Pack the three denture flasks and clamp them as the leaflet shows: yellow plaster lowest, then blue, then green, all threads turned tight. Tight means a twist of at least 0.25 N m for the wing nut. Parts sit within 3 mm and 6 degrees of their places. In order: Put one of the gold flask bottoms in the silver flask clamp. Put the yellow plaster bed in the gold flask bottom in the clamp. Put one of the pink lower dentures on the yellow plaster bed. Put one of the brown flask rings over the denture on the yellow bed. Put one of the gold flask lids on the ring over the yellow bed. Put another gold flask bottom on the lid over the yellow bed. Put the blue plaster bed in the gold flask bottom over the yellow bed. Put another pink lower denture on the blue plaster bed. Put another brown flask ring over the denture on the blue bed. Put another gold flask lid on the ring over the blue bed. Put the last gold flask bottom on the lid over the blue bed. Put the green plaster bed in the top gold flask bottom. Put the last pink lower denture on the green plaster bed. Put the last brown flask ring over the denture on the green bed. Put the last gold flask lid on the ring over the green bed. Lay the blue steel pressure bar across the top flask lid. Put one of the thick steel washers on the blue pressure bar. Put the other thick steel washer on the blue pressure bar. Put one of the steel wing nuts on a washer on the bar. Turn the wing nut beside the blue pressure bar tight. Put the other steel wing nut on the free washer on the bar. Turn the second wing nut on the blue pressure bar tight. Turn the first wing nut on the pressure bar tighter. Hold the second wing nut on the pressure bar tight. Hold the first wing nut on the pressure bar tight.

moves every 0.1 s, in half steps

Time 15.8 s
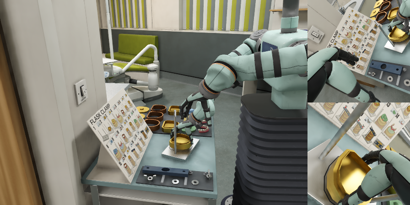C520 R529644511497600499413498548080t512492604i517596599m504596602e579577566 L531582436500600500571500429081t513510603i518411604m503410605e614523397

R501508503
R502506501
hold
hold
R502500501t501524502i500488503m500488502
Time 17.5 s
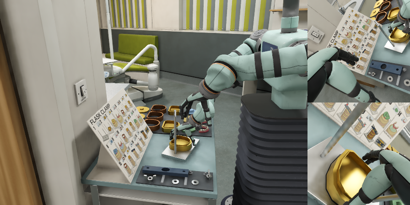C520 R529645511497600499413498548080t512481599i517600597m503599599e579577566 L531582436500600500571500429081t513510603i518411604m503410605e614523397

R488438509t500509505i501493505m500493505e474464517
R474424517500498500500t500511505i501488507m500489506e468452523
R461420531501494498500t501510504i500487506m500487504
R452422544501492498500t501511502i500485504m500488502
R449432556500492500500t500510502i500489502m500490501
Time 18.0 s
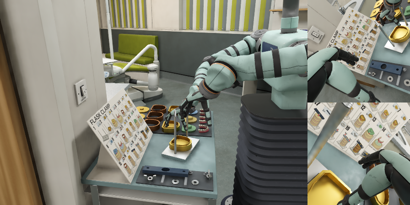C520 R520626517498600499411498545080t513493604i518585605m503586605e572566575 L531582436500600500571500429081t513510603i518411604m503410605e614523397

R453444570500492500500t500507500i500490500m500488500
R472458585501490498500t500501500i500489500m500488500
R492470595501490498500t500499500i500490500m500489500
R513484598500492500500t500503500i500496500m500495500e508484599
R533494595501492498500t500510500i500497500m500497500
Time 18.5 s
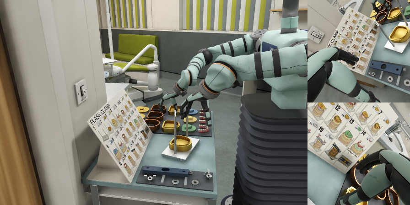C520 R514616540498600499407498537059t513498605i518570606m503570605e570560599 L531582436500600500571500429081t513510603i518411604m503410605e614523397

R548502592501492498500t500511500
R556510587499492497500t500502500i500497500m500498500
R558514584501492498500t501511500i500490499m500494499
R561518583501490498500t500503500i500500499m500499500
R562524581502490497500t500510499i500496499m500498500
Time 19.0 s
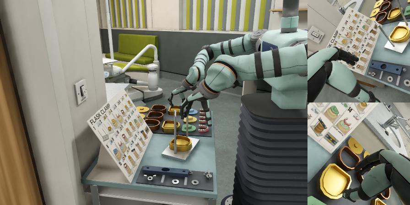C520 R529619564498600499404499528040t513512605i518563605m503566605e581559626 L531582436500600500571500429081t513510603i518411604m503410605e614523397

R562532577502492497500t500498500i500505501m500503501e553498572
R561540574499492497500i500503501e555500564
R559546571501492498500t500496500e558506556
R555552564e555510545
R547552555
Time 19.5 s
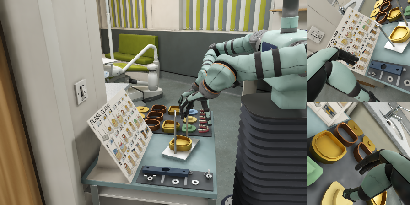C520 R545631584499600500402499522045t513510605i518568606m503569606e597560643 L532582436500600500571500429081t513510603i518411604m503410605e614523397

R533544535498500499500
R519534520
R508518509
hold
hold
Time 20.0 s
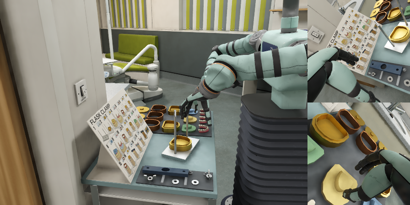C520 R549639589500600499402500522046t513510605i518568606m503569606e602563646 L531582436500600500571500429081t513510603i518411604m503410605e614523397

hold
R502510501500498500500
R502522501
R499530502502498501500
R500534500
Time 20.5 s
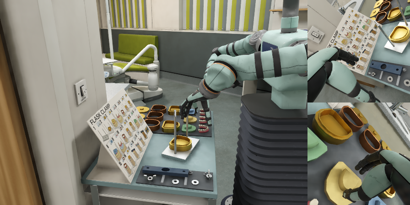C520 R549645589500600500402500520046t513510605i518568606m503569606e602566645 L532582436500600500571500429081t513510603i518411604m503410605e614523397

R502530501
R502520501
R503508502
hold
R502498501
Rt500504500i500497500m500497500
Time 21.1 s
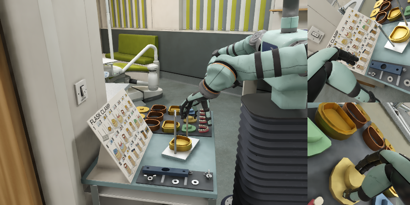C520 R549649590500600500402500520046t513510605i518568606m503569606e602569644 L532582436500600500571500429081t513510603i518411604m503410605e614523397

Rt500506500i500495500m500495500
Ri500495500m500494500
Rt500505500i500494500m500494500
Rt500504500i500499500m500494500
Rt500503499i500497499m500498499
Rt500510498i500493498m500497498
Rt501517496i500488497m500495498
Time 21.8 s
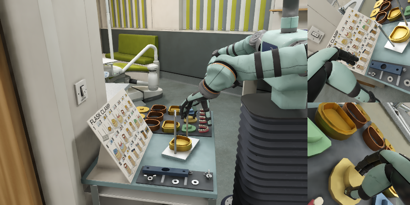C520 R549649589500600500402500520034t513515604i518562605m503563605e602569644 L531582436500600500571500429081t513510603i518411604m503410605e614523397

Rt501519495i499488497m500494498
Rt501519495i499487497m501493498
hold
Rt501518496
hold
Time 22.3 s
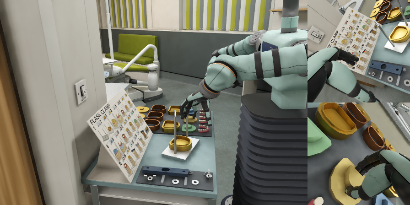C520 R549649590500600500402500520033t513517604i517562605m504562605e602569644 L531582436500600500571500429081t513510603i518411604m503410605e614523397

R502494501e494492499
R501476498
R497458494
R483442477500502500500
R469432457500506500500
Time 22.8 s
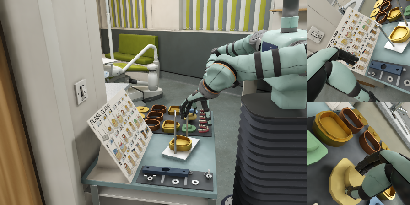C520 R547641587500600500402500521033t513516604i517561605m504562605e600565643 L532582436500600500571500429081t513510603i518411604m503410605e614523397

R458430441500508500500e446484462
R451434433500508500500e437484450
R450438427500508500500e436488438
R449442424500510500500t502519496e440490431
R447448424500510500500e442490425
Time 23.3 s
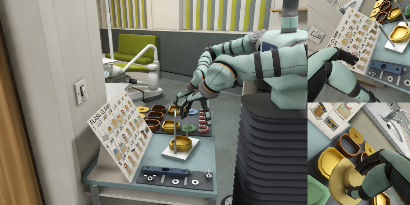C520 R533624568500600500404500529033t513516604i517561605m504562605e584562629 L531582436500600500571500429081t513510603i518411604m503410605e614523397

R447454424500510500500e446490418
R447462419499508502500e451492412
R445470415499508502500
R450482411499510502500
R459492407499510502500
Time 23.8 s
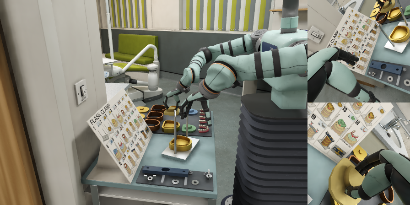C520 R518616545501600500407501538033t513516604i517561605m504562605e571560603 L531582436500600500571500429081t513510603i518411604m503410605e614523397

R476506405501508503500
R494520406501508503500
R519536414498508503500
R542550427498508503500
R553558443499506502500
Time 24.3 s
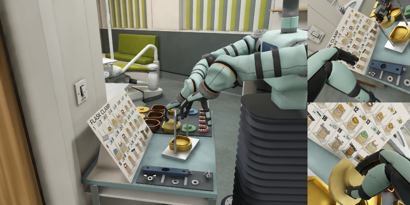C520 R519625520501600500411500546033t513516604i517561605m504562605e572566576 L531582436500600500571500429081t513510603i518411604m503410605e614523397

R553558456e521530452
R542550471
R527534485499500502500
R515518495
hold
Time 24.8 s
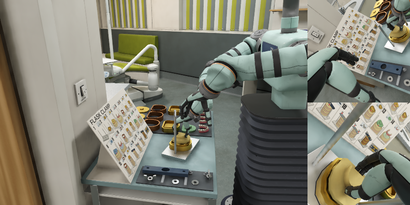C520 R528637512500600500412500547033t513516604i517561605m504562605e576572569 L532582436500600500571500429081t513510603i518411604m503410605e614523397

hold
hold
hold
R500498504
R499500506498502499500
R500506504t503519496m499494499
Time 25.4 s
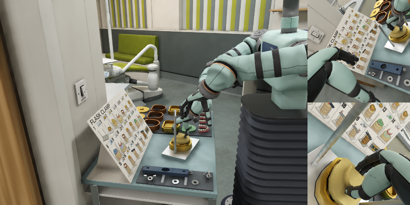C520 R527638513500600500412500547033t513516604i517561605m504562605e576572569 L531582436500600500571500429081t513510603i518411604m503410605e614523397

R501512503
R503516502
R503514502
R502512501
R502510501
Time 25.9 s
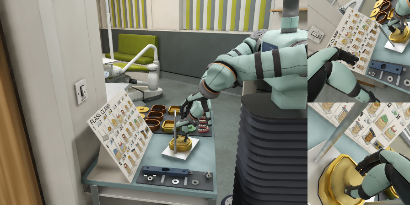C520 R527643513501600500412501547033t514516605i517561605m503562605e577574567 L532582436500600500571500429081t513510603i518411604m503410605e614523397

hold
Rt501520495i500488498
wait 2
Rt500510498i500494499m500497499
Rt500499500i500500499m500499500
Ri500501500m500501500
Rt500499500i500502500m500502500
R503498502t500499500i500502500m500503500
Rt500498500i500503500m500503500
Rt500496500i500504500m500505500
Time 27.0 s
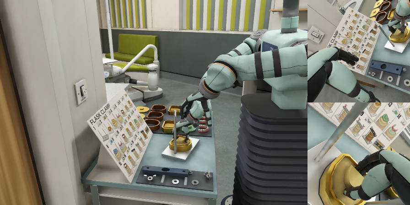C520 R527643513500600500412501547038t514514605i518565605m503564605e578575567 L532582436500600500571500429081t513510603i518411604m503410605e614523397

Ri500503500m501505500
Rt499498500
Rm501504500
R503488502t499496500i500505500m501509500
R508470502t500490500i500510500m501516500
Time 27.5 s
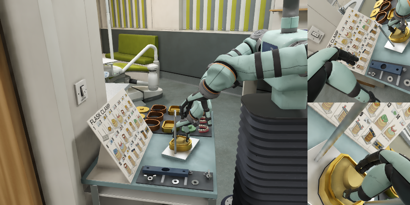C520 R528642513500600500412500547050t513509605i518570605m504572605e577575567 L532582436500600500571500429081t513510603i518411604m503410605e614523397

R531458502500492500500t500485500i500514500m500516500
R564456502500482500500i500511500m500510500e483488546
R587462509500474500500i500507500m499503500
R600472514501468498500
R600484530501464498500t500499500
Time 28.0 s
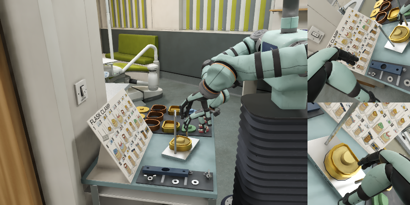C520 R548632515499600499404500526076t513495605i518584605m503584605e574573581 L532582436500600500571500429081t513510603i518411604m503410605e614523397

R591492550501464498500
R571498573501464498500e501490591
R550500593501464498500e505476609
R536500606502462497500e515466622
R527498610502462497500e525454625
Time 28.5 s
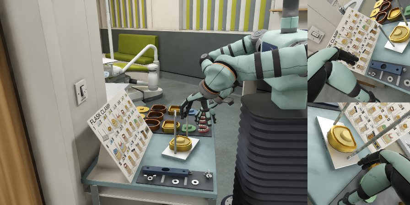C520 R562632538499600500400499491077t513494605i518584605m503584605e576569609 L531582436500600500571500429081t513510603i518411604m503410605e614523397

R523496612501462498500e536442622
R520494610501464498500e548436617
R518498609501464498500e561434611
R518506609500462500500e571434598
R518516605500468500500
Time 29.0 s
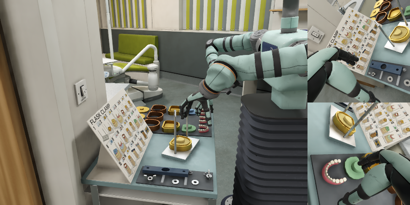C520 R567632568499600500409499458077t513494605i518584605m503584605e591552640 L532582436500600500571500429081t513510603i518411604m503410605e614523397

R518528598501480498500
R514536580501490498500
R511536550
R505526524
R502510508
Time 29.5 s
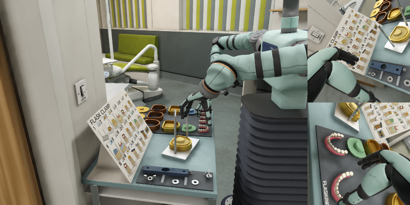C520 R570641583500600500413500451077t513494605i518584605m503584605e603550650 L532582436500600500571500429081t513510603i518411604m503410605e614523397

hold
hold
R502498501
hold
R500504500
R500516500498498499500
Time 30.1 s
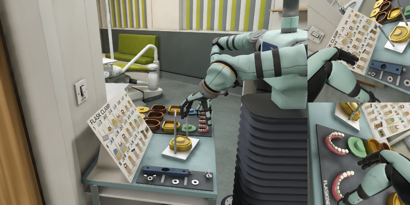C520 R569642582500600500413500451077t513494605i518584605m503584605e603551650 L532582436500600500571500429081t513510603i518411604m503410605e614523397

R500526500e492518491
R500534500e492524491
R500532500e496528491
R502524501e499520495
R504514500
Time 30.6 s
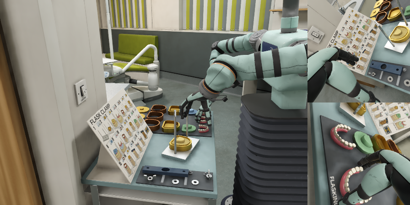C520 R569651582501600500413500451077t513494605i518584605m503584605e602557648 L531582436500600500571500429081t513510603i518411604m503410605e614523397

hold
R502500501
Rt500502500i500498500m500497500
Rt500504500i500495500m500495500
Rt500504500
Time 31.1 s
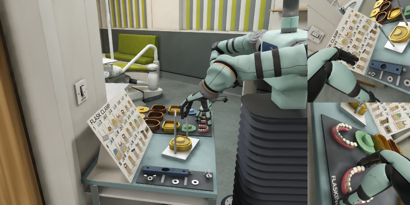C520 R569651582500600500413500451070t513497605i518580606m503581605e602558648 L532582436500600500571500429081t513510603i518411604m503410605e614523397

Rt500504500i500496500m500495500
Rt500504500i500496500m500495500
Ri500496500m500495500
Rt500499500i500496500m501500500
Rt500502500i500499500m501500500
Rt500508501i500497501m500498500
Rt500514501i500495501m500496500
Ri500493501
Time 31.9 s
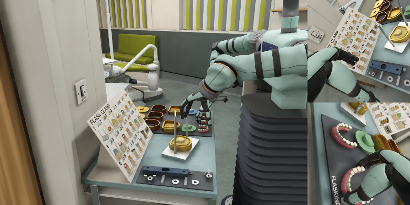C520 R569651582500600500413500451062t513502605i518576606m503577605e602558648 L532582436500600500571500429081t513510603i518411604m503410605e614523397

Ri499493500m500495500
hold
Ri499494500
hold
R500494500
R501478498
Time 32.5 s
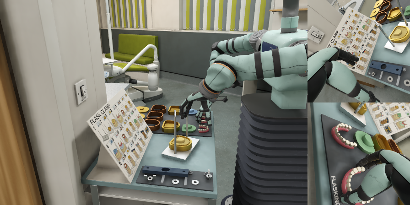C520 R569651582500600500413500451061t513502605i518575606m503577605e602557648 L532582436500600500571500429081t513510603i518411604m503410605e614523397

R501460491
R496452467500502500500
R489452438500506500500
R486456416500508500500e442506453
R482464402500510500500e432516438
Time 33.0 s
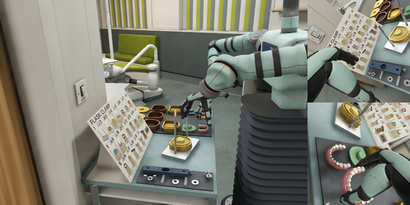C520 R567640570500600500411500454061t513502605i518575606m503577605e594554643 L532582436500600500571500429081t513510603i518411604m503410605e614523397

R481472397500510500500e433526424
R481478397500510500500e438528416
R481482397499510502500e444530408
R480484394499510502500e452530403
R476484397500512500500e457524402
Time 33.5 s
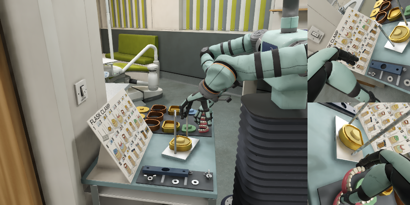C520 R561635541501600500407501463061t513502605i518575606m503577605e578562619 L531582436500600500571500429081t513510603i518411604m503410605e614523397

R470482400499512502500e464514401
R460480405499510502500e473506406
R446478414499510502500e479498412
R433484424499510502500e486496420
R420492438499510502500e491496428
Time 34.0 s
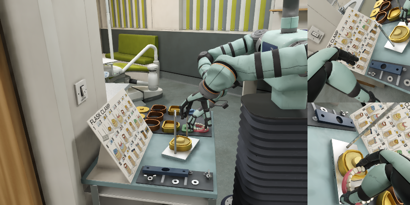C520 R547631515501600500404501474061t513502605i518575606m503577605e570563593 L532582436500600500571500429081t513510603i518411604m503410605e614523397

R412504461497508501500e498500443
R412518484i498495500m502495500e502508460
R436526500
R464528507
R484516507
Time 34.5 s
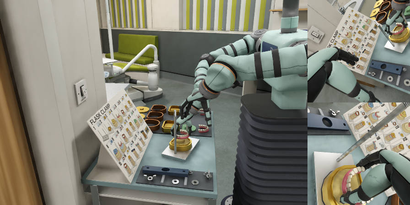C520 R528636509502600499403502477061t513502605i518575606m503577606e571565582 L531582436500600500571500429081t513510603i518411604m503410605e614523397

hold
hold
R501498503499504506500
R499500502498506511500
R500500500500506512500
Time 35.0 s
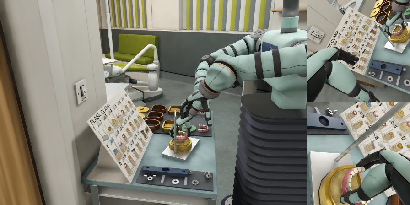C520 R527637509497600499402497479061t513502605i518575606m503577606e572567582 L532582436500600500571500429081t513510603i518411604m503410605e614523397

R502500501499506509500
R502504501500504504500
R502510501
R502512504
R502512504
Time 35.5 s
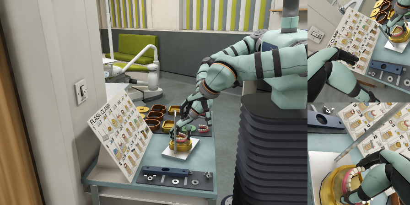C520 R527640509493600499402493482061t513502605i518575606m503577606e573569581 L532582436500600500571500429081t513510603i518411604m503410605e614523397

R502510501
R502508501
hold
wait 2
Rt500505500i499497500m501497500
Rt499500500i500500501m500499500
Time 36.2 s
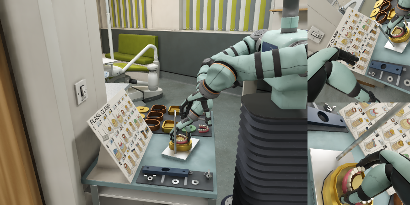C520 R527642509493600499402493482062t513502605i518575606m503577606e573571580 L532582436500600500571500429081t513510603i518411604m503410605e614523397

Rt500499500i500501500m500501500
Rt500498500i500502500m500502500
hold
hold
Rt500496500i500502500m500503500
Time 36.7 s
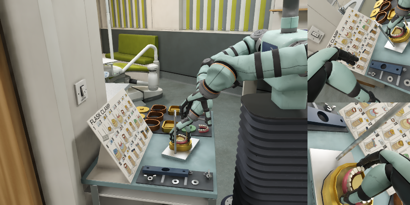C520 R527642509493600499402493482064t513501605i518578606m503579606e573571580 L531582436500600500571500429081t513510603i518411604m503410605e614523397

R499496502t500495500m500502500
R499494502t500491499i500505500m500505500
R500492500t499490498i500505500m500505500
R502490501t500488496i500506499m500506499
R506488501t500488496m500504500
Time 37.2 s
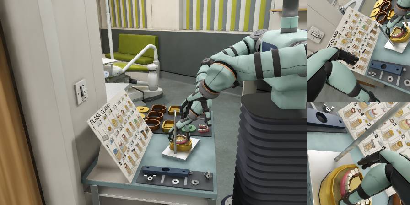C520 R526641509493600499402493482079t512494604i518585606m503586605e573570580 L531582436500600500571500429081t513510603i518411604m503410605e614523397

R506480501t501485494i500505498m500505499e493486500
R502466501t500488495i500511495m500510497e490478501
R488448500500502500500t499490494i500516491m500513493e490470501
R471428502500506500500t497495497i500514492e487460499
R460424514501508498500t499498498e486456504
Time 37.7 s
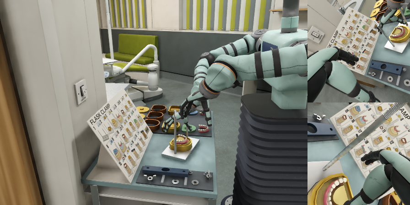C520 R522628509493600499401493485080t511477597i518598599m503600599e570563581 L532582436500600500571500429081t513510603i518411604m503410605e614523397

R453430533501510498500t501500499e487460515
R452442555501510498500e490466533
R458460577499510497500t501500500e494474550
R464474590498512499500e498480559
R472484597500512500500
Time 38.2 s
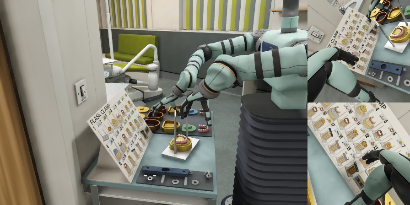C520 R510617528495600500400495496080t513478597i518600597m503601598e568554593 L531582436500600500571500429081t513510603i518411604m503410605e614523397

R476494599501512498500
R477502600499512497500
R480512599499512497500
R483516598501512498500e514500547
R485522598501512498500e516502544
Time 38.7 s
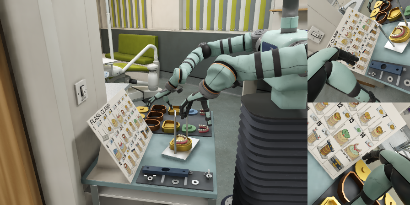C520 R504620555497600500400497507080t513478597i518600597m503601598e572554610 L531582436500600500571500429081t513510603i518411604m503410605e614523397

R485526598501512498500e518508540
R485528598499512497500e518510538
R486526596499512497500
R488528597500512500500
R491532596500512500500
